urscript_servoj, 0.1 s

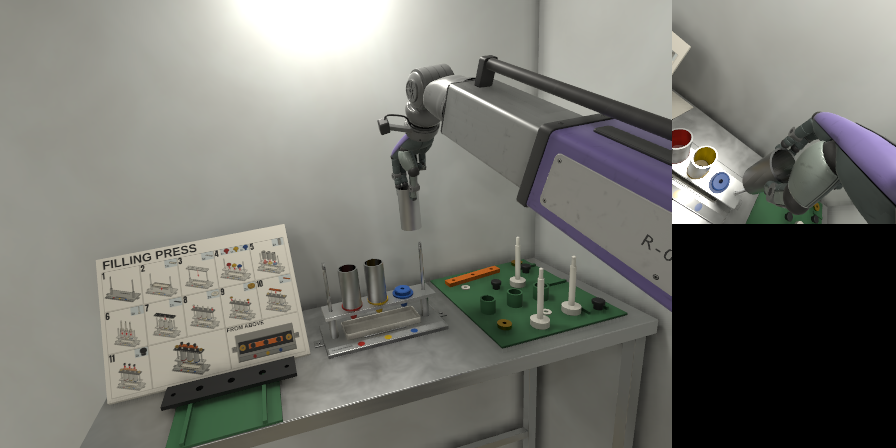R joints -8 111 162 -3 -74 5, 755 103 1179, 0 -1 -100, 100 5 0, 37, tips 15 18 122, 24 71 123, 6 70 123, -8 29 64, -17 31 57. Torso joints 650. Base. Camera 8 356 1366, 95 -12 -29, -16 -98 -14
servoj([-0.1373, 1.9378, 0.162, -0.0565, -1.2958, 0.0811])
rq_move(154)
set_thumb([0.015, 0.018, 0.122])
set_index([0.024, 0.071, 0.123])
set_middle([0.006, 0.070, 0.123])
set_ring([-0.008, 0.029, 0.064])
set_little([-0.017, 0.031, 0.057])
set_torso([0.650])
set_base([0.000, 0.000, 0.0000])

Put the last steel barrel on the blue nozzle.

servoj([-0.1676, 1.8540, 0.148, -0.0577, -1.2061, 0.0920])
rq_move(194)
set_thumb([0.017, 0.043, 0.115])
set_index([0.022, 0.058, 0.121])
set_middle([0.006, 0.058, 0.119])
set_ring([-0.009, 0.029, 0.063])
set_little([-0.017, 0.031, 0.058])
set_base([0.000, 0.000, 0.0001])
